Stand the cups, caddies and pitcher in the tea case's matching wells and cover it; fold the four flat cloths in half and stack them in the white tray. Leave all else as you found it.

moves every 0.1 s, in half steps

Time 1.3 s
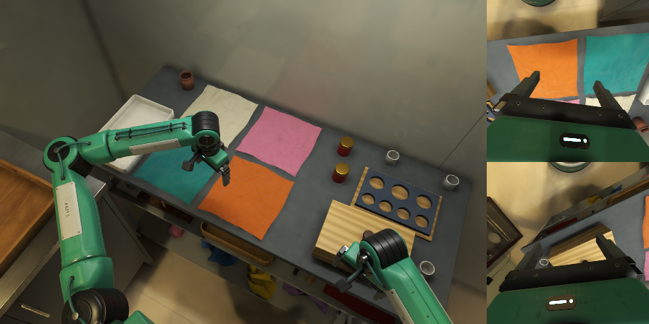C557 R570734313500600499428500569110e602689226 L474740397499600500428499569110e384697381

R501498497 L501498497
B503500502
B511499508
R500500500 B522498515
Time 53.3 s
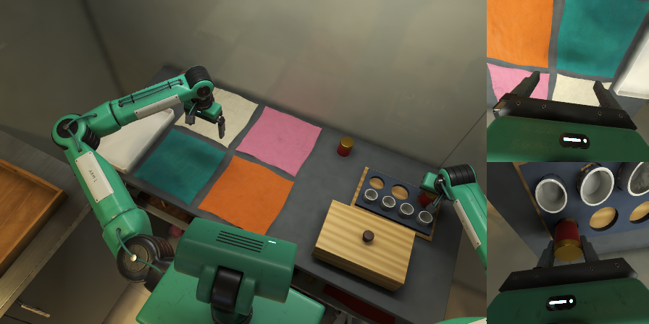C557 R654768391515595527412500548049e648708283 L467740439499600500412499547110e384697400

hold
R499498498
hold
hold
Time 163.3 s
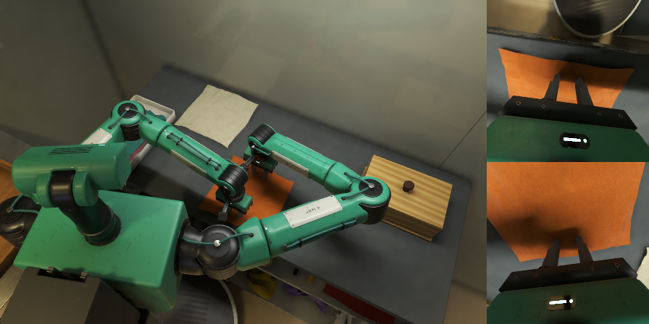C557 R513782420500600500413500550034e578708356 L491782383499600500414500550032e411714427

R499512498 L498512501
R499508498 L499508498
L499504498
R497502499500500500497
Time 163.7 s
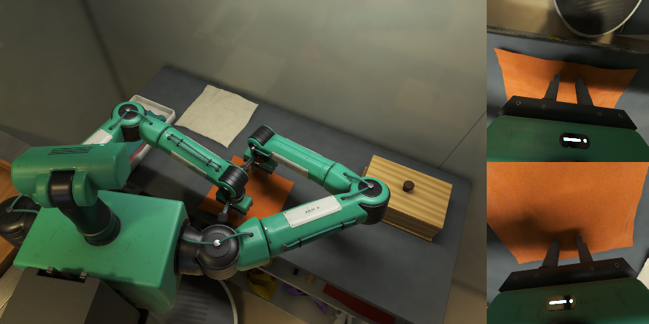C557 R513783420500600500413500550034e578709356 L491783383499600500414499550032e411715427

R497502499500500500509
R497502499500500500490
hold
R499502498
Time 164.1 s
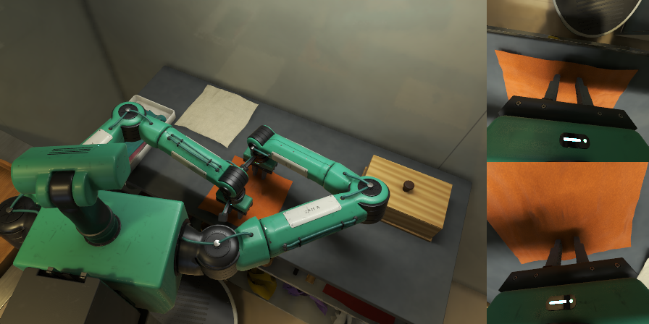C557 R513784420500600500413500550025e578709356 L491783383499600500414499550032e411715427

R499502498500500500509
hold
hold
hold
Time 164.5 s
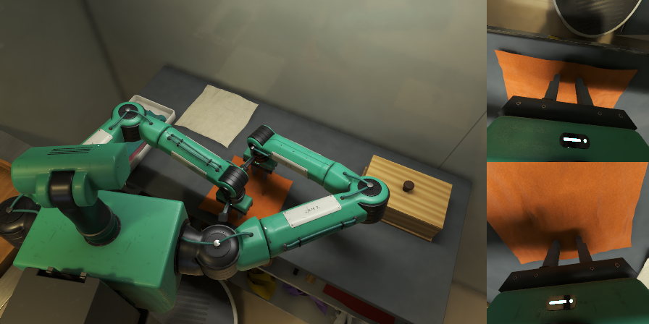C557 R513784420500600500413500550033e578709356 L491783383499600500414499550032e411715427

R499502498500500500495 L499502498499500498496
hold
hold
hold
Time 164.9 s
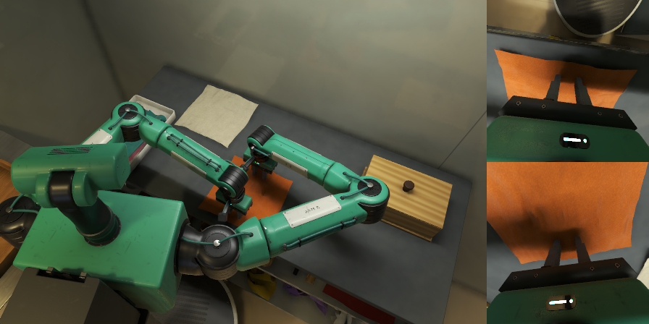C557 R513784420500600500413500550029e578709356 L491783383500600500414500550029e411715427

R499502498500500500494 L498502497500500500494
Le500498500
hold
hold
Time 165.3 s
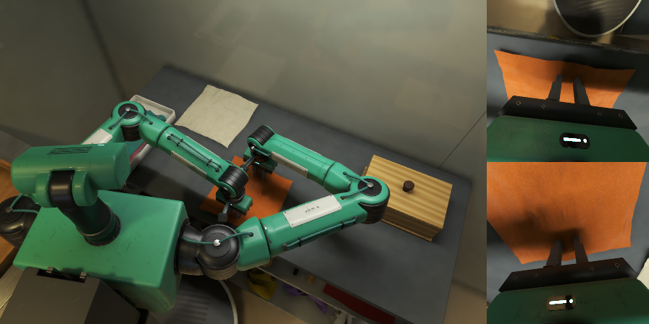C557 R513784420500600500413500550024e578709356 L491783383499600501414499550023e411714427

R499502498500500500494 L499502498499500498494
hold
hold
R499502498500500500494 L499502498500500500495
